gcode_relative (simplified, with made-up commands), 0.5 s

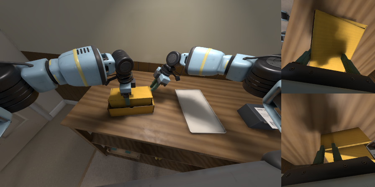R 622 -135 84, 2 48 -88, -100 0 -1, 24. L 551 19 105, 9 0 -100, 100 -2 9, 88. Base. Head -7 46. Camera 195 -9 482, 69 -8 -72, -12 -99 0

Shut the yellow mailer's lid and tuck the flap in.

T1 G91 G1 X0.0 Y0.0 Z0.0 A0.0 B0.0 C0.0 S23.8
T2 G91 G1 X-9.8 Y0.1 Z-27.1 A0.1 B0.1 C-0.1 S110.0
